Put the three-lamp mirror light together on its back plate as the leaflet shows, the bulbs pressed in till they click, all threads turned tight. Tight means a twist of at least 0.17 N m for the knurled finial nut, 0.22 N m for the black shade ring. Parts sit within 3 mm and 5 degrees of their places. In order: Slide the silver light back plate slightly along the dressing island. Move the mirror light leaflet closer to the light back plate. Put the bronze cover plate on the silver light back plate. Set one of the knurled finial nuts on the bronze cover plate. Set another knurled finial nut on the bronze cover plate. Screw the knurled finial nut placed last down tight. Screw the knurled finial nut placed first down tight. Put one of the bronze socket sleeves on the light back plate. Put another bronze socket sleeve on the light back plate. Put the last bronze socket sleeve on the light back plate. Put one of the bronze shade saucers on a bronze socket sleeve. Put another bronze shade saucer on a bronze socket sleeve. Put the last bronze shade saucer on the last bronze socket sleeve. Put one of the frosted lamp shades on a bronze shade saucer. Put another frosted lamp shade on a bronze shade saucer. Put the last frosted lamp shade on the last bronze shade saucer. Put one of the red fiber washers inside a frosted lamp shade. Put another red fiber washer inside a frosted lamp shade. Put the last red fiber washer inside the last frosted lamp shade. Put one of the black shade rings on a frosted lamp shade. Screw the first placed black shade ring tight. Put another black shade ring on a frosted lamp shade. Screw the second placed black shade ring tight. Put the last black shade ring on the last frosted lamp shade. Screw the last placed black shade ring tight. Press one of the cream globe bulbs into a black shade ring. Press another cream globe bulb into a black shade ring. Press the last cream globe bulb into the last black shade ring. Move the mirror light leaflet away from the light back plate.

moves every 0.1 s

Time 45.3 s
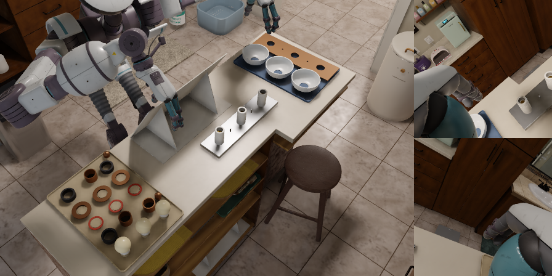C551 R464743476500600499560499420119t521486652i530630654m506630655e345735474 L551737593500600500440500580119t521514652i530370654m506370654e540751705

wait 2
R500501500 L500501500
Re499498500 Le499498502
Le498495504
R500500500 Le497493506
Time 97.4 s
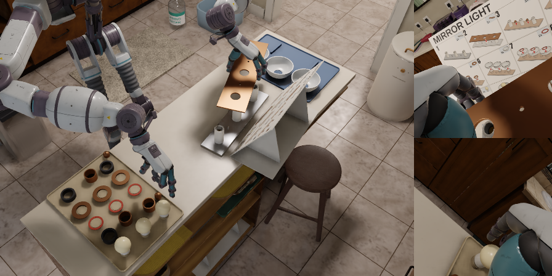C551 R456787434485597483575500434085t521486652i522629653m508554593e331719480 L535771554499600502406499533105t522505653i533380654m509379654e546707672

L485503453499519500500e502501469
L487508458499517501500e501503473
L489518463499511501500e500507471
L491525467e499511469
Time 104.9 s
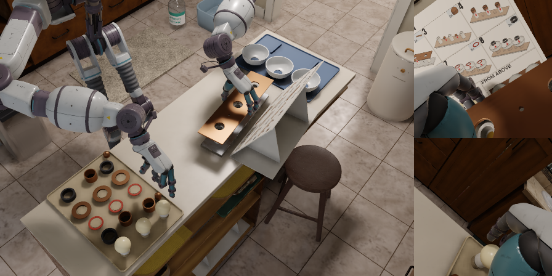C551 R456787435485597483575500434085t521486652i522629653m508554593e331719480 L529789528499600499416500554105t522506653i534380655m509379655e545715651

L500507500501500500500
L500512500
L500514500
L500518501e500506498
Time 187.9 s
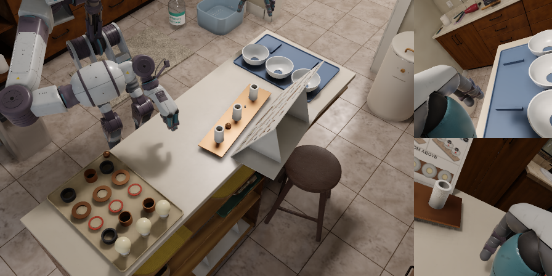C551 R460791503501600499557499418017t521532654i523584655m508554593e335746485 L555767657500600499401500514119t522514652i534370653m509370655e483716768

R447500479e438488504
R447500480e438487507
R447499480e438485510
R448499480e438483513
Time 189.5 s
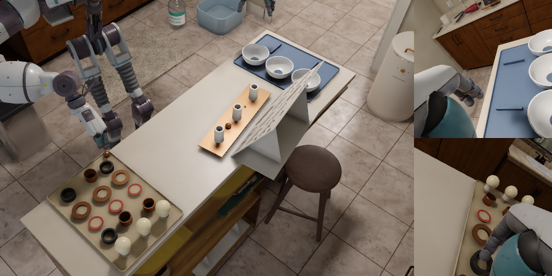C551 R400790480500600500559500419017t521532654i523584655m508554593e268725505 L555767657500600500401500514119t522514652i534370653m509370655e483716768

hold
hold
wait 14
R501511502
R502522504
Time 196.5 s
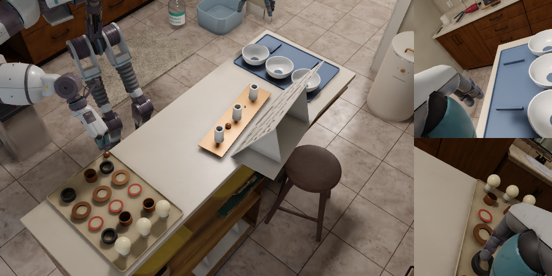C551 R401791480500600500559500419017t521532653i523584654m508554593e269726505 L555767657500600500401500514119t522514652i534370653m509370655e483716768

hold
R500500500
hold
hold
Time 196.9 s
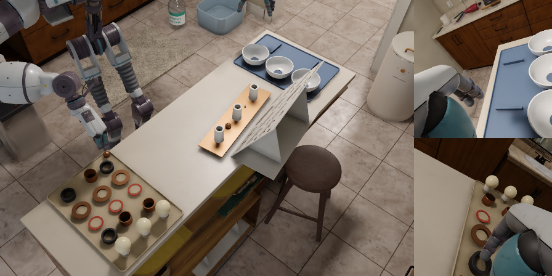C551 R400790479500600500559500419017t521532653i523584654m508554593e268725505 L554767657500600500401500514119t522514652i534370653m509370655e483716768

hold
hold
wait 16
R501512503
R501524506
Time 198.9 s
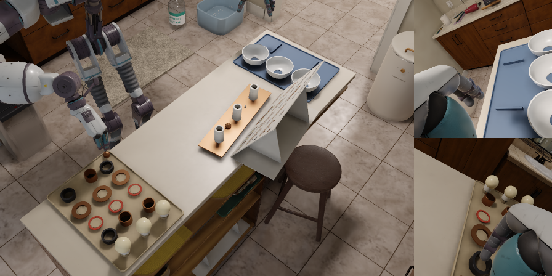C551 R400791480500600500558500419017t521532653i523584654m508554593e269726505 L555767657500600500401500514119t522514652i534370653m509370655e483716768

R501531507
R501528504
R501525502
R500521501e504503498
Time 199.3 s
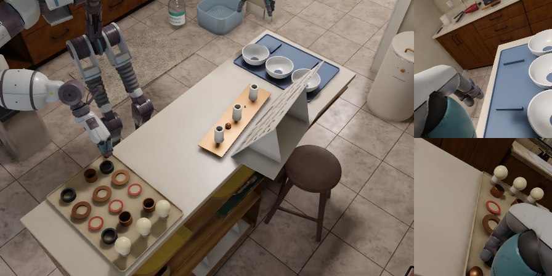C551 R401803482500600500559500419017t521532653i523584654m508554593e270730505 L555767657500600500401500514119t522514652i534370653m509370655e483716768

R500512501e502502499
hold
hold
hold
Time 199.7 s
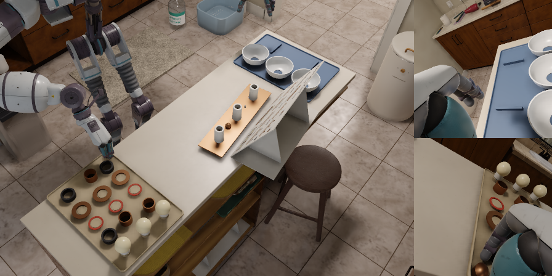C551 R401806482500600500559500419017t521532653i523584654m508554593e271731505 L555767657500600500401500514119t522514652i534370653m509370655e483716768

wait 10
R500500501t500502500
Rt500506500i500496500
Ri501493500
Rt500505500
Rt500504500i500499500
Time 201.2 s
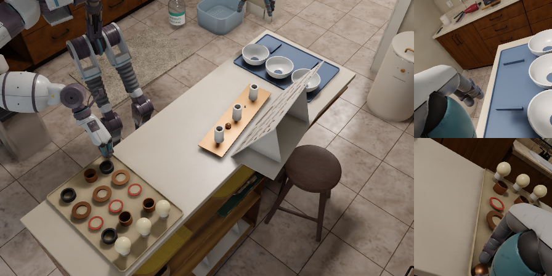C551 R401806482500600500559500419008t521538653i524578655m508554593e271731505 L555767657500600500401500514119t522514652i534370653m509370655e483716768

Rt500504500i499503500
Rt500501500i500498500
Rt500504499i501494499m500500497
Rt500503499m500499496
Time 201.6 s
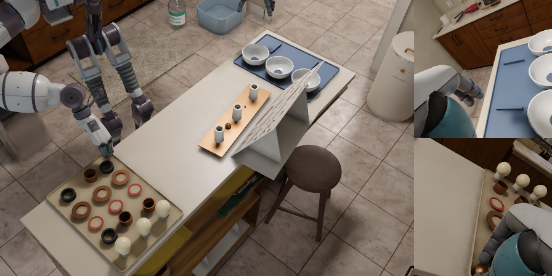C551 R401806482500600500559500419006t522540653i524578655m508554591e270731505 L555767657500600500401500514119t522514652i534370653m509370655e483716768

R500501500m500500496
Rt500504499m501500496
Rm501500496
Rm500500496
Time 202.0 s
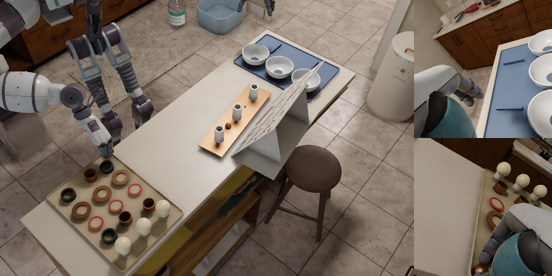C551 R401806482500600500559500419005t522540653i524577655m509554587e271731505 L555767657500600500401500514119t522514652i534370653m509370655e483716768

Rm500500497
Ri500495499m500501497
Rt501505499
hold
hold
hold
hold
Rm500500501
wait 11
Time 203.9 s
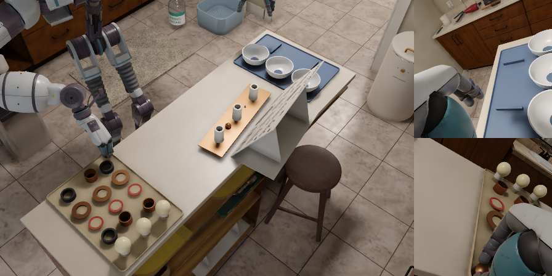C551 R401806482500600500559500419005t522540653i523577655m509555583e270731505 L555767657500600500401500514119t522514652i534370653m509370655e483716768

R502489501
R507478504
R521473511500497500500i501495499
R535478519500494500500t500503499i501496499e529506482
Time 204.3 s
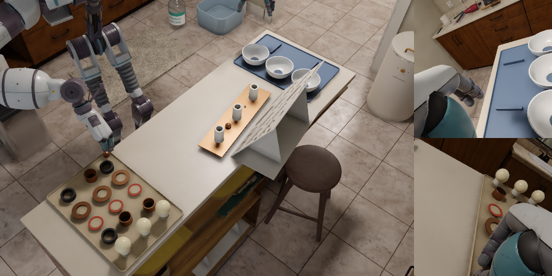C551 R403801483500600500559500419000t522544652i524573654m509555583e273730503 L554767657500600500401500514119t522514652i534370653m509370655e483716768

R545486523500492500500t499497501i499503501m499499510
R548494525500491501500t499497501i499503501m499499509
R549499526500491501500t500501500i500499500m500500505
R549499526500492500500t500499500i500501500m500501502e550517481
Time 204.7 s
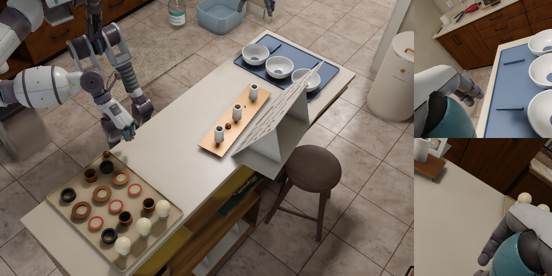C551 R424796494499600500569500428000t522543653i524573654m508554592e290737494 L555767657500600500401500514119t522514652i534370653m509370655e483716768

R549499527500492499500i500501501e551514483
R545499525500492499500
R527500515
R509500504
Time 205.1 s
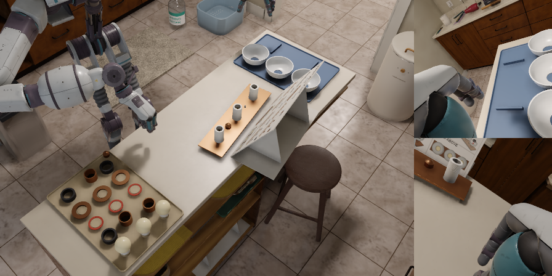C551 R441795503500600500576500435001t522543653i524574655m508555593e309742488 L555767657500600500401500514119t522514652i534370653m509370655e483716768

hold
hold
R500499500
hold
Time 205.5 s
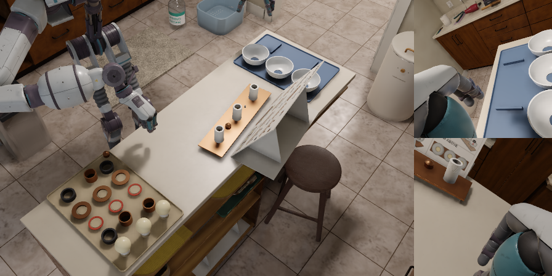C551 R441795503500600500576500435001t522542653i524574655m508555593e308742488 L554767657500600500401500514119t522514652i534370653m509370655e483716768

hold
hold
hold
hold
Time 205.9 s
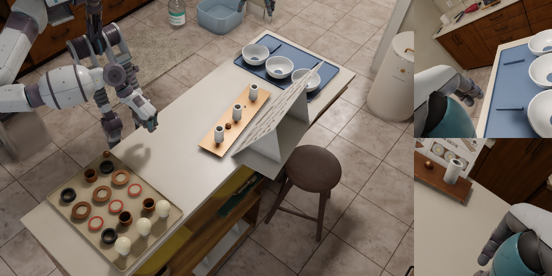C551 R441795503500600500576500435001t522542653i524574655m508555593e309742488 L555767657500600500401500514119t522514652i534370653m509370655e483716768

hold
hold
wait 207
R492499495t500498501i500501500
R482497490t499495501i499505500
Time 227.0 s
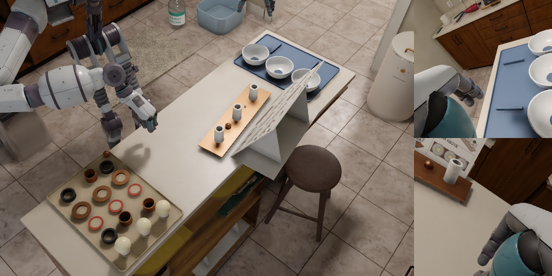C551 R440795503500600500576500435002t522542653i524574655m508555593e307742489 L555767657500600500401500514119t522514652i534370653m509370655e483716768

R471495484t500492500i499508499
R464494480t500491500i499509500
R459493477i499506500e452478515
R458493476t500497500e451475517
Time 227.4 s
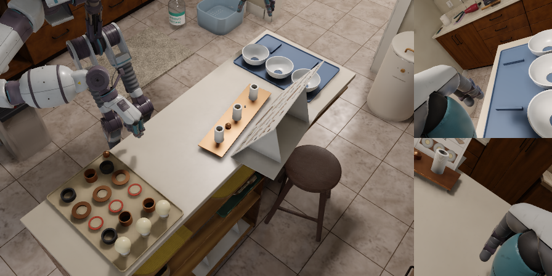C551 R426793495500600499576499435016t521533653i523583655m508555593e291736493 L554767657500600500401500514119t522514652i534370653m509370655e483716768

R457493476
R458493476501499500500
R460493477
R463494479
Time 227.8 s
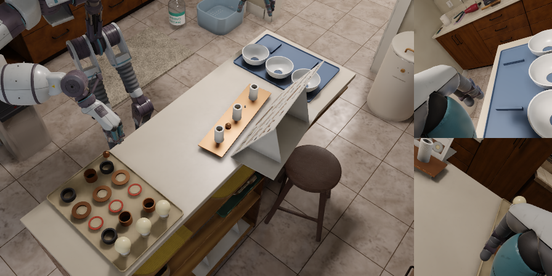C551 R409790485500600500576500435017t521532653i523584655m508555593e272727502 L555767657500600499401500514119t522514652i534370653m509370655e483716768

R471496484
R480497488
R491498494
R497499498
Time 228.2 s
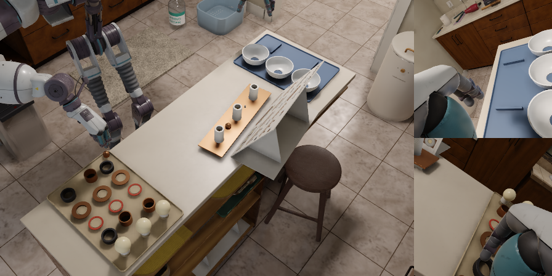C551 R400789480501600500576500435017t521532653i523584655m508555593e264722508 L554767657500600500401500514119t522514652i534370653m509370655e483716768

R500500500
hold
hold
hold
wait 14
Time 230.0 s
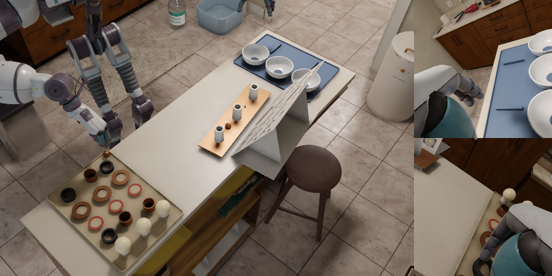C551 R400789480500600500576500435017t521532653i523584655m508555593e264722508 L555767657500600500401500514119t522514652i534370653m509370655e483716768

R501513502
R501526504
R501532505
R501527504
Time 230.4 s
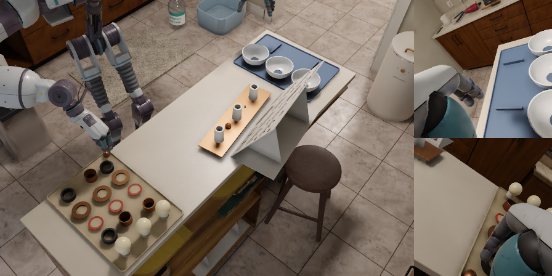C551 R400798482500600500576500435017t521532653i523584655m508555593e265725508 L555767657500600500401500514119t522514652i534370653m509370655e483716768

R500524503
R500519501
R500511500
hold
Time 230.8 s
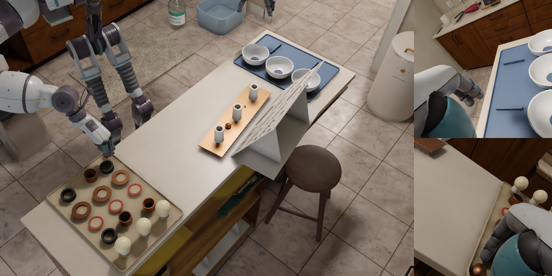C551 R400805482500600500576500435017t521532653i523584655m508555593e266727507 L555767657500600500401500514119t522514652i534370653m509370655e483716768

hold
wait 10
Rt500503500i500497500
Rt500506500i501494500
hold
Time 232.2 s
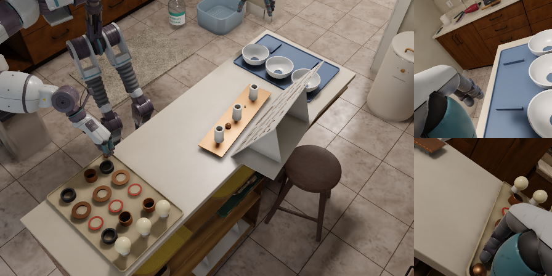C551 R400805482500600500576500435011t521536653i523580655m508555593e266727507 L555767657500600500401500514119t522514652i534370653m509370655e483716768

Rt500505500i501496500
Rt500503499i500496499m500499499
Rt499500500i500499500m500499500
Rt500501500i500498500
Rt500503499i500496499m500500497
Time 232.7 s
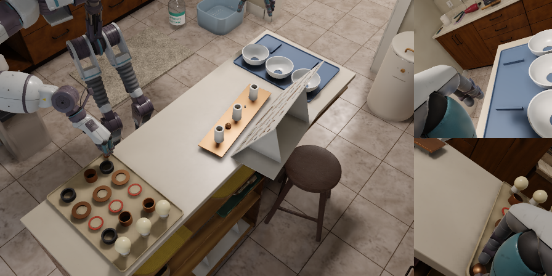C551 R400805482500600500576500435006t521539653i524577655m508554593e266727507 L555767657500600500401500514119t522514652i534370653m509370655e483716768

Rm500499496
Rt500499500i500502500m500500501
hold
hold
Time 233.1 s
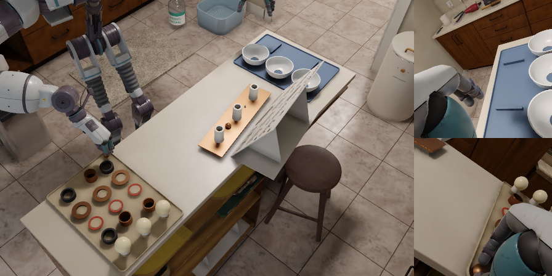C551 R400805482500600500576500435004t521540652i524576654m508554592e266727507 L555767657500600500401500514119t522514652i534370653m509370655e483716768

Rt500499501
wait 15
Rt500497500i499503500
Rt500494500i499506500
Ri499505500
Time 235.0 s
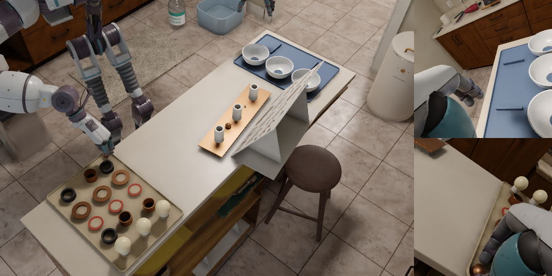C551 R400805482500600500576500435010t521536653i523580655m508554593e266727507 L555767657500600500401500514119t522514652i534370653m509370655e483716768

hold
hold
hold
R500501499
R501505498
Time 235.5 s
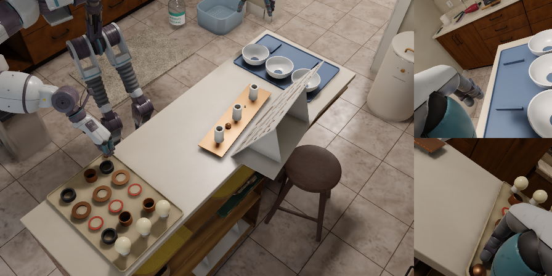C551 R400805482500600500576500435014t521533653i523583655m508554593e266727507 L555767657500600500401500514119t522514652i534370653m509370655e483716768

R502507497e504499497
Re503499498
hold
hold
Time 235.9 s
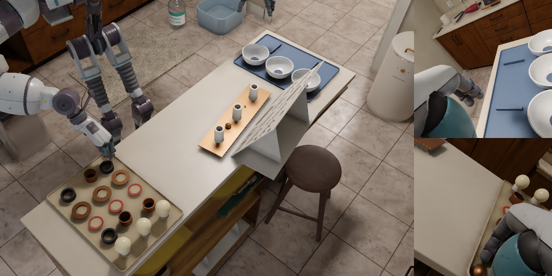C551 R401807481500600500576500435014t521533653i523583655m508554593e267727507 L555767657500600500401500514119t522514652i534370653m509370655e483716768

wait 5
Rt500503500i500499500
Rt500506500i500496500
hold
Rt500501500i500496500
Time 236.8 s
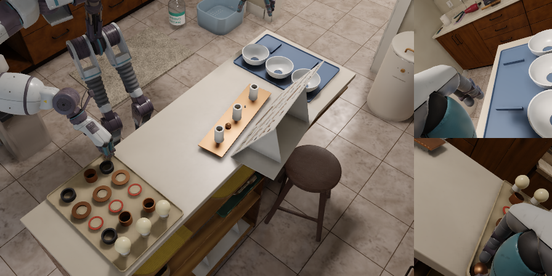C551 R401806481500600500576500435008t521538654i523579655m508554593e267727507 L555767657500600500401500514119t522514652i534370653m509370655e483716768

Rt500502499
Rt501505499i501496499m500500497
Rm500499496
Rt500505499m500500496
Ri500496499m500500496
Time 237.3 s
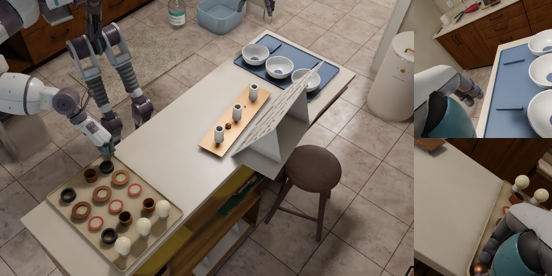C551 R401806481500600500576500435006t521539653i524578655m508554589e267727507 L555767657500600500401500514119t522514652i534370653m509370655e483716768

Rm500500496
Rm500500496
hold
Rm500501498
hold
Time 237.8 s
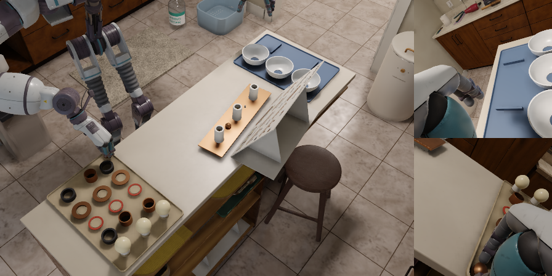C551 R401806481500600500576500435007t521539653i523578655m509555584e267727507 L555767657500600500401500514119t522514652i534370653m509370655e483716768

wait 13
R502500497
R505500495
R506501494
R507501494
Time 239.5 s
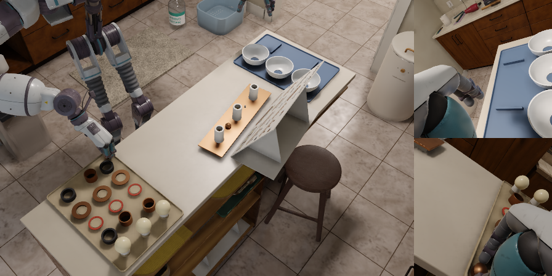C551 R402806480500600500576500435007t521539653i523578655m509555584e268728506 L554767657500600500401500514119t522514652i534370653m509370655e483716768

R506501494
R506501493
R506501493
R506501494t501504499i500498499
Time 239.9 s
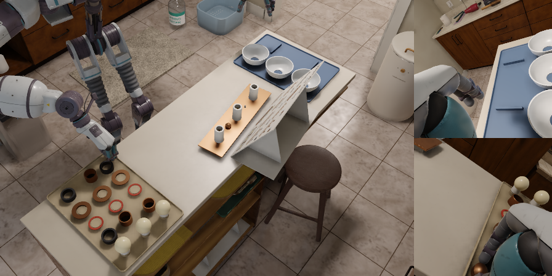C551 R404806477500600500576500435007t521539653i523578654m509555584e271729504 L555767657500600500401500514119t522514652i534370653m509370655e483716768

R504501496t500501500i500499500
Rt500499500i500501500
hold
Rt500499500i500501500
Ri500502500
R500500500t500497500i499504500
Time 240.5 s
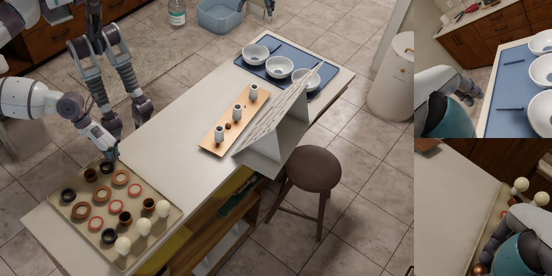C551 R405806476500600500576500435009t521537653i524579654m509555584e272730504 L555767657500600500401500514119t522514652i534370653m509370655e483716768

Rt500496500i499504500
Rt500496500
Rm500500503
Ri500501500m500498505
